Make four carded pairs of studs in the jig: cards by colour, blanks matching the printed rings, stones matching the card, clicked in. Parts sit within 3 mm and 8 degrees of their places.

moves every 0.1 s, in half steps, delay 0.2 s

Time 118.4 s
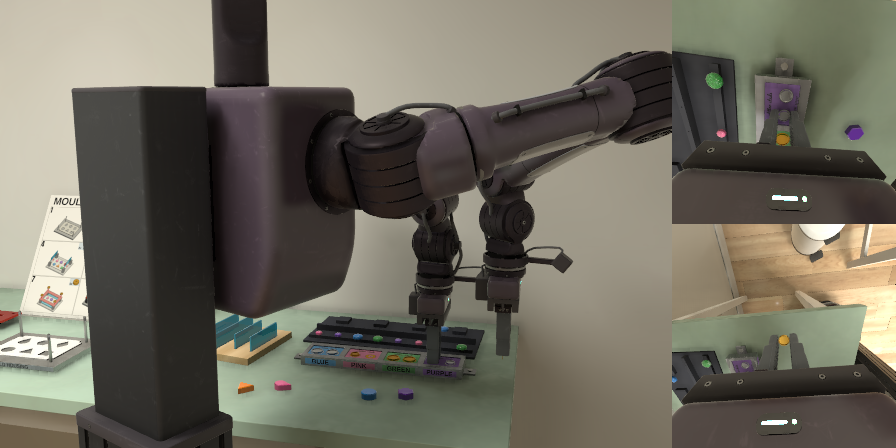C510 R566605518500600500472500404016e588503455 L543621551500600500473500404021e480518572

hold
L496490498
L496478498501500498505
R496498500 L496462500
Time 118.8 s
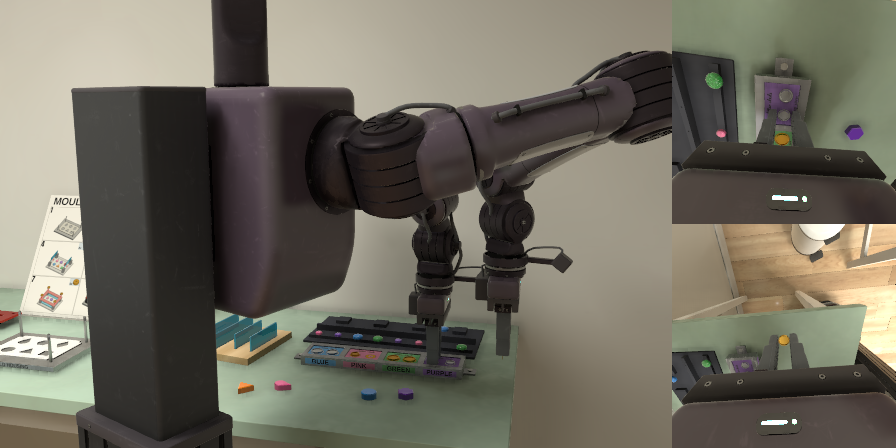C510 R566605518500600500472500404016e588503455 L543621551500600500473500404021e480518572

R491498505 L489452504500500500500e491470505
R473498517 L471448516e476460516
R453498534 L446450529e454464532
R429500554 L418460543e427472547
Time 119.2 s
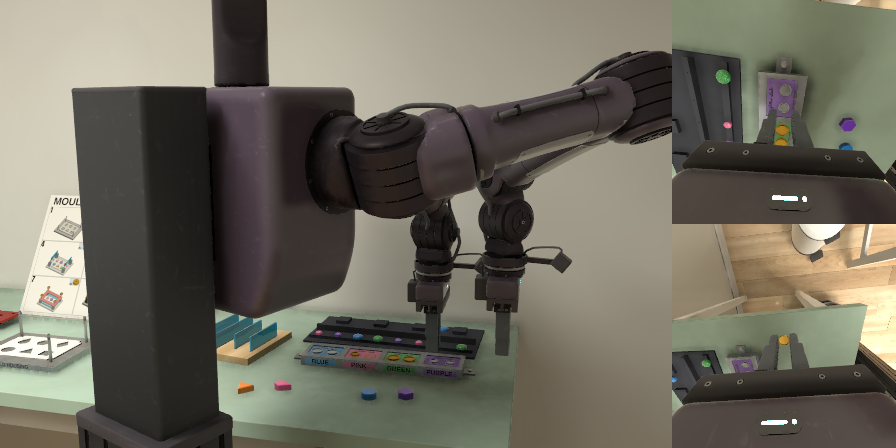C510 R565605519500600500472500404016e587503457 L542612552500600500473500404021e476511574

R411498571 L400472555e411478551
R402498576 L392486558e401488549
R402498576 L391496556e398494541
R403500574 L393500552e398492530
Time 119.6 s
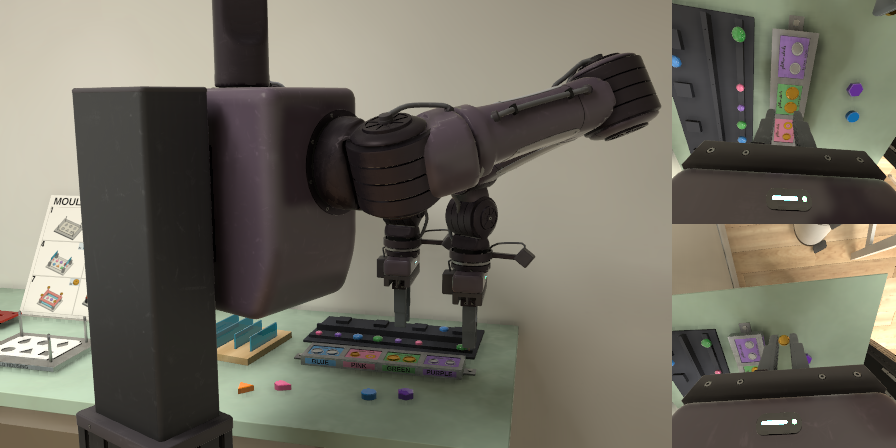C510 R549605532501600500472500404016e581502478 L524605562501600500473500404026e456506586

R403500574 L397498552
R406500573 L400498551
R412498569 L406500547
R432498551 L431500534
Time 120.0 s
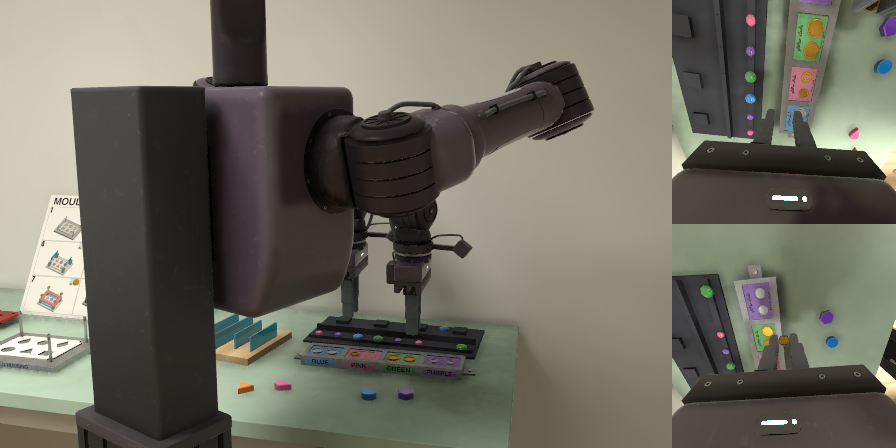C510 R530605547501600500472500404016e571504494 L503604573501600500472500404026e437505590

R459498530 L462498518
R484498513e481498514 L485498504
L498498499e503494499
hold
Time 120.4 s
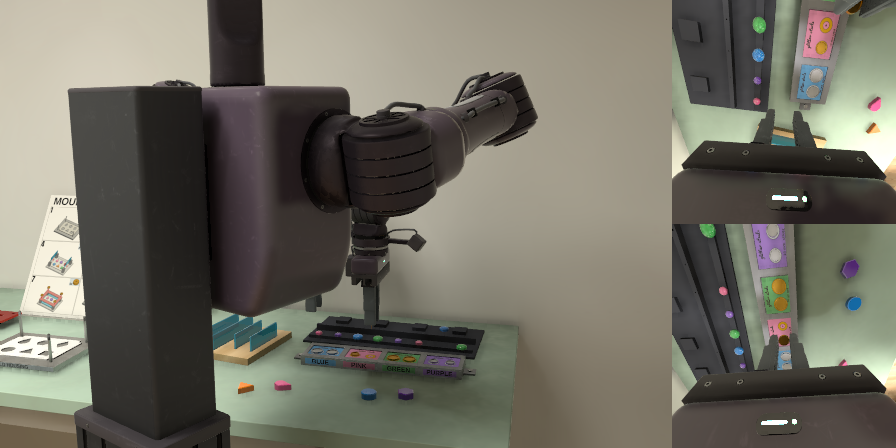C510 R514605559501600500472500404016e558507507 L487605582501600500473500404026e420506591

hold
hold
hold
R499508497
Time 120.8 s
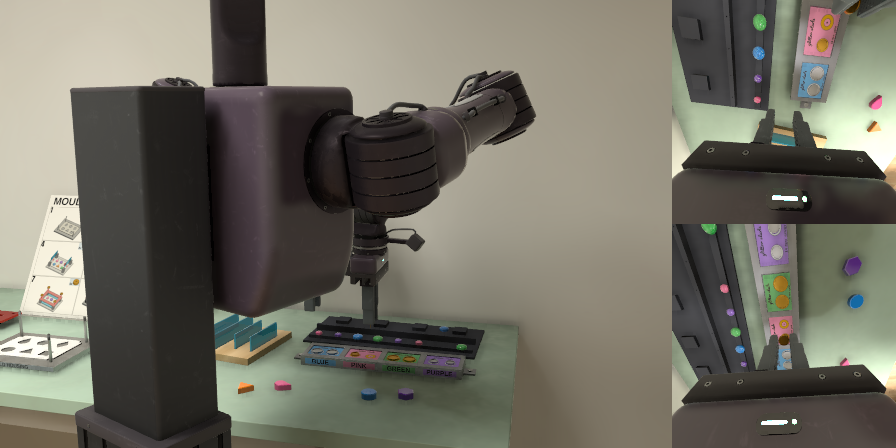C510 R515605559500600500472500404016e558506507 L487605582500600500472500404026e420505591

R502518496
R502528496
R501534498
R499538497
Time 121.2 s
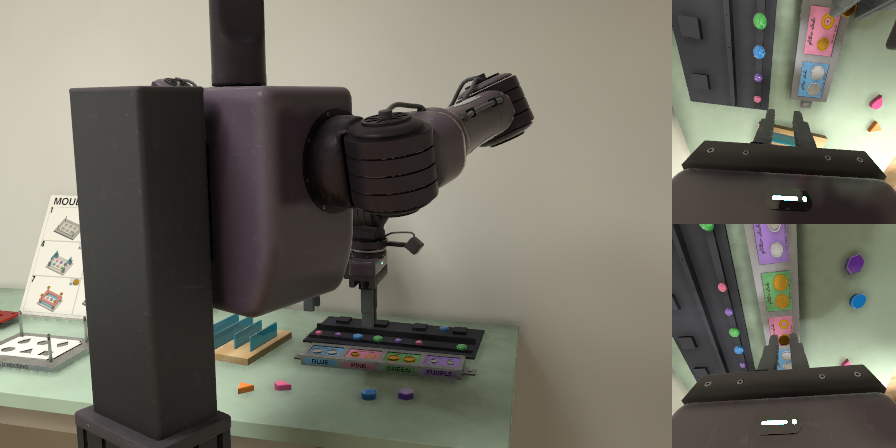C510 R515608560500600500472500404016e558509508 L487605582500600500473500404026e420505591

R499538497
R500530496
R501520498
R501510498
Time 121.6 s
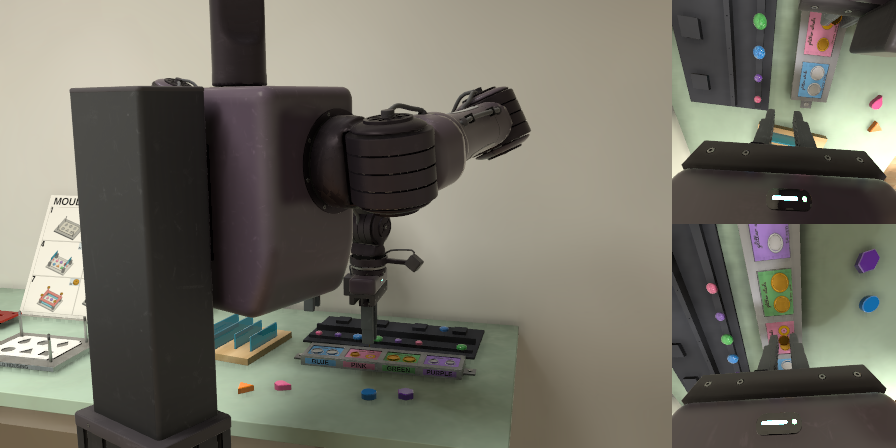C510 R514616559501600500472500404016e557514509 L487605582500600500473500404026e420505591

hold
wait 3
R502498496
hold
R502498496
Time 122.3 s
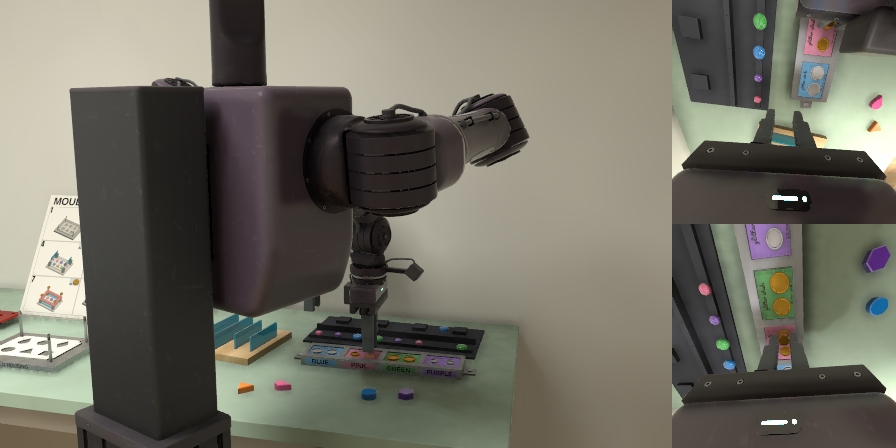C510 R515618560501600500472500404016e557514509 L487605582500600500473500404026e420505591

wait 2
R501500498
R501502498
R499504497
R499506497
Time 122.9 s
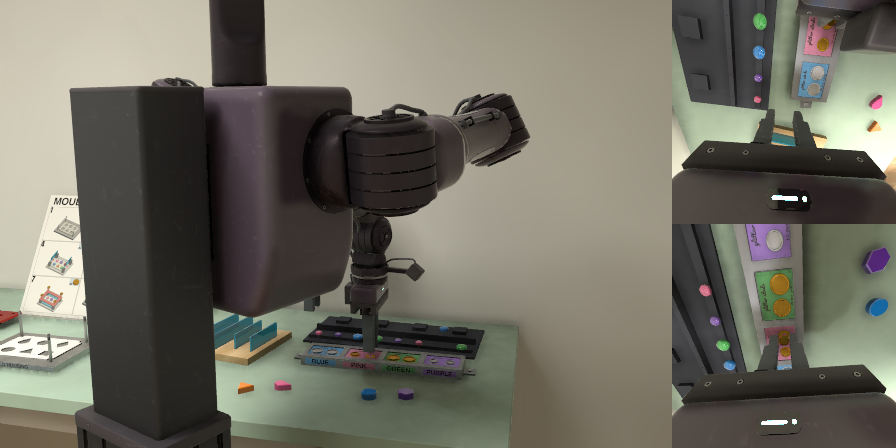C510 R515619560500600500472500404016e557515509 L487605582500600500473500404026e420505591

hold
hold
hold
R502506496
R502512496500500500510
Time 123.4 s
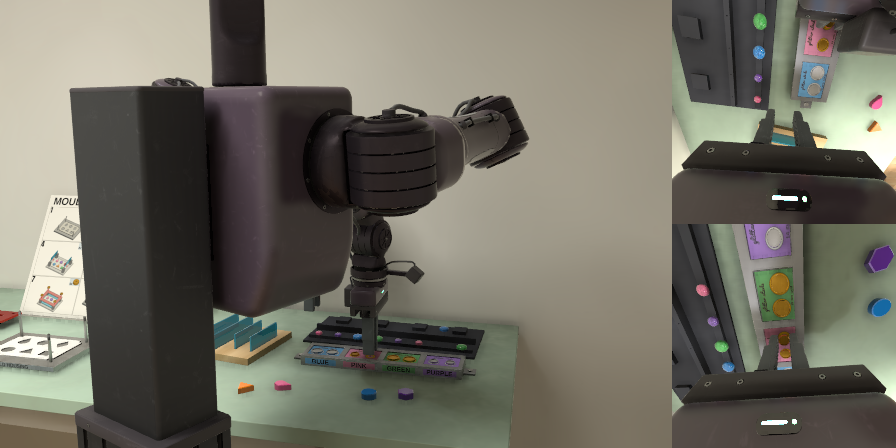C510 R515619560501600500472500404016e557515509 L487605582500600500473500404026e420505591

R499508497500500500505
hold
hold
hold
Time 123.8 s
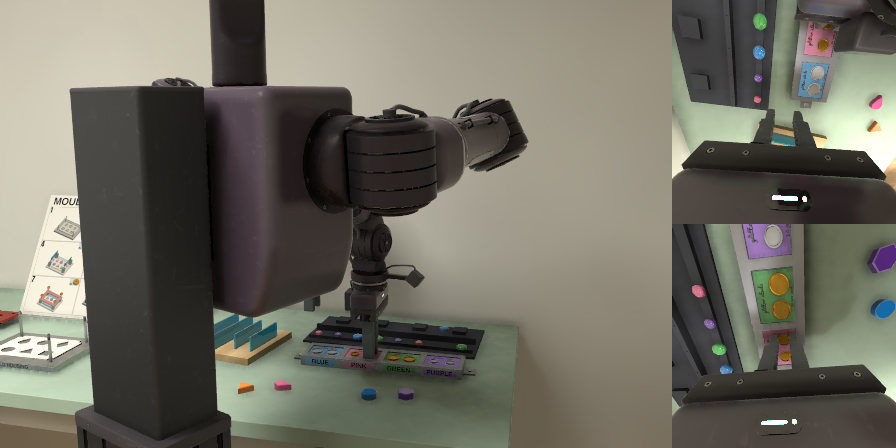C510 R515621560501600500472500404016e556516510 L487605582500600500473500404026e420505591

hold
R502498496
R502486496 L499494497
R501470498 L499490497500500500497
R501450498502500501503e502468494 L502486496
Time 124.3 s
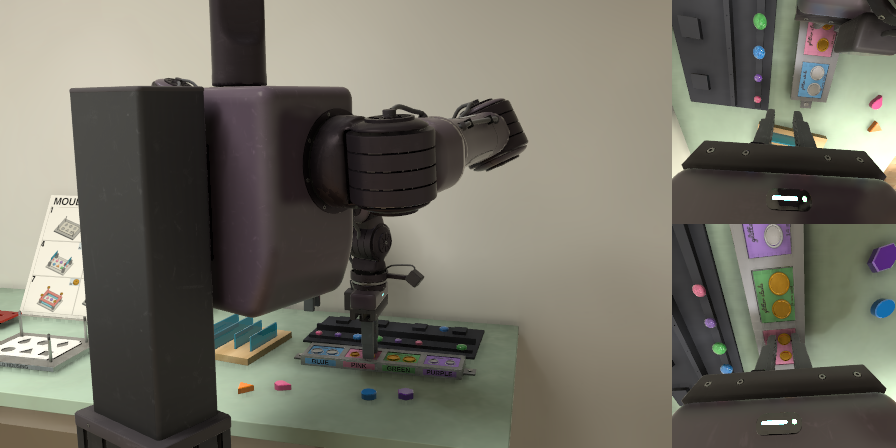C510 R515621559501600500472500404021e557516509 L487605582500600500473500404026e420505591

R507436499 L505484498500502500500
R529430504500504500500 L521480502500506500500
R553434509497510501500 L538480508502510501500
R582446518499516502500 L560486513502514501500
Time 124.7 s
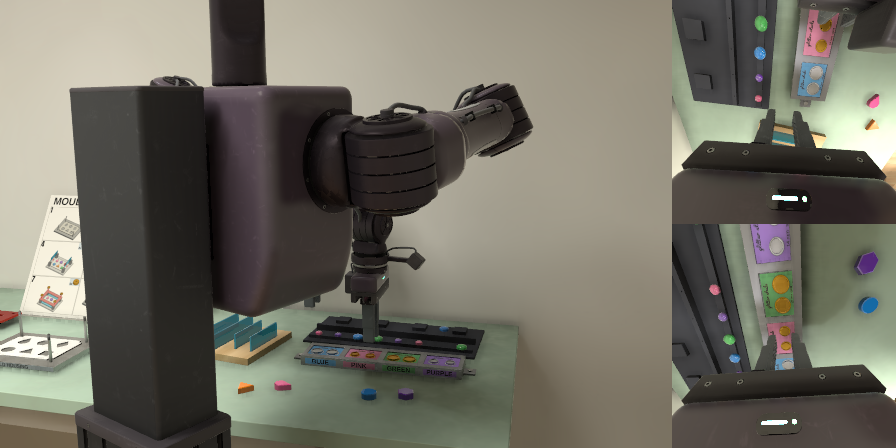C510 R516609560500600501472501404021e559508507 L488602582500600500471500404023e421503590

R602464522500518500500 L574490516500518500500
R606482522500520500500 L578494516500520500500
R598494520500518500500 L572498516500518500500
R572498514500514500500 L552498511500514500500e554498491
